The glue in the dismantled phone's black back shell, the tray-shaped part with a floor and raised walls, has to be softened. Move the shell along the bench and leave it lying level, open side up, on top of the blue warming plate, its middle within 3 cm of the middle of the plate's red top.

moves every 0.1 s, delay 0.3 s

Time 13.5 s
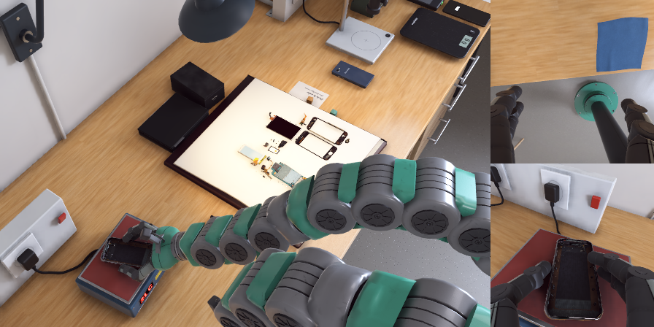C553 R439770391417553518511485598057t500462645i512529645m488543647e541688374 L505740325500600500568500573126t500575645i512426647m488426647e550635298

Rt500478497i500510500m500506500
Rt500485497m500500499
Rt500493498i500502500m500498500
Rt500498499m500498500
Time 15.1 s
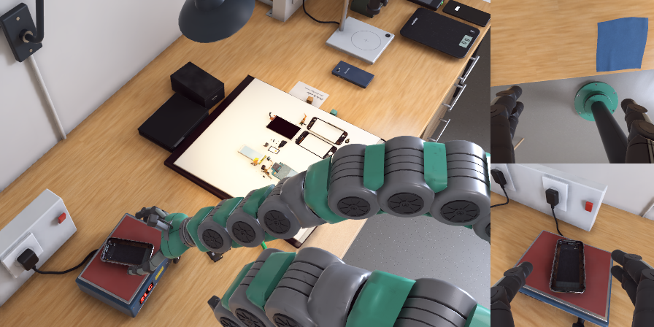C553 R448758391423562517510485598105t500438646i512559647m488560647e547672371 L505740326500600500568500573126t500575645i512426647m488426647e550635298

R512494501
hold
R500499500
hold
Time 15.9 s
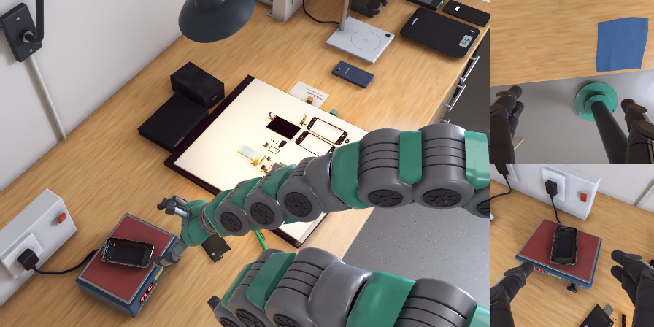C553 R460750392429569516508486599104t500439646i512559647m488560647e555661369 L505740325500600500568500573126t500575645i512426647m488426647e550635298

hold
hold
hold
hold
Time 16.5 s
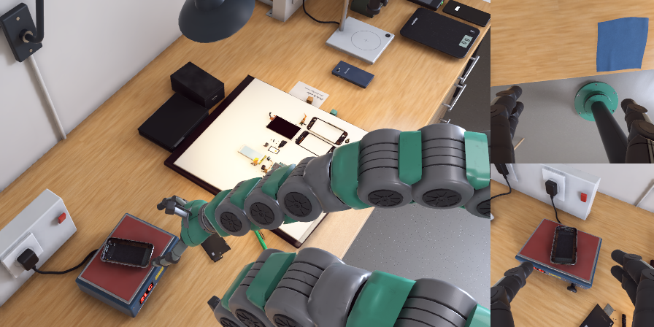C553 R460750392430569516508486599104t500439646i512559647m488560647e555661369 L505740325500600500568500573126t500575645i512426647m488426647e550635298

done
